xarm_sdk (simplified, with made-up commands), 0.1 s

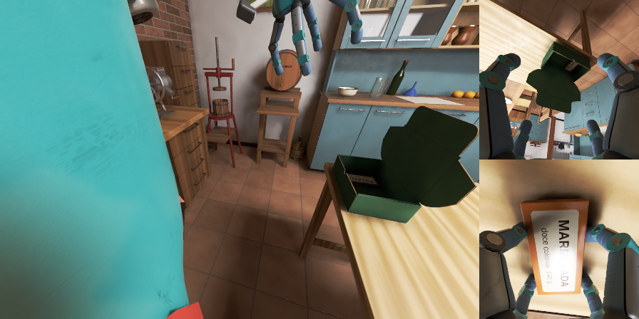R 296 -660 781, 1 0 -100, 98 20 1, 82, tips 0 -51 123, 42 0 122, 0 45 123, -47 0 122. L 410 310 1193, 43 -20 -88, -42 82 -38, 114, tips 0 64 123, 64 0 123, 0 -64 123, -64 0 123. Base. Head 60 33. Camera 121 77 1189, 43 73 -54, 86 -51 0
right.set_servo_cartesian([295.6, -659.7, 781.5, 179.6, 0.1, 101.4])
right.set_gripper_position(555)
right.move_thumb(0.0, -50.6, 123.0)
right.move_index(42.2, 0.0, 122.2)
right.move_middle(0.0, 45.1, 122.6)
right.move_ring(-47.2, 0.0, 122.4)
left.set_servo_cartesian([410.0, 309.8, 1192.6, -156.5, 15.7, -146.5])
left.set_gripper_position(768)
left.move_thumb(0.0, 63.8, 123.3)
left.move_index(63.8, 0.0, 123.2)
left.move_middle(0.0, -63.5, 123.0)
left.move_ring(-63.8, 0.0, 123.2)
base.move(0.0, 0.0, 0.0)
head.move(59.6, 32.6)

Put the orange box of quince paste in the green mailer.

right.set_servo_cartesian([294.7, -660.1, 785.3, 179.8, 0.1, 101.4])
right.set_gripper_position(453)
right.move_thumb(0.0, -30.2, 120.2)
right.move_index(13.9, 0.0, 114.4)
right.move_middle(0.0, 14.0, 114.8)
right.move_ring(-15.2, 0.0, 115.4)
left.set_servo_cartesian([410.1, 309.3, 1192.7, -156.5, 15.7, -146.5])
left.set_gripper_position(771)
left.move_thumb(0.0, 64.2, 123.2)
left.move_index(64.7, 0.0, 123.1)
left.move_middle(0.0, -64.3, 123.2)
left.move_ring(-64.2, 0.0, 123.4)
base.move(-0.2, 0.0, 0.0)
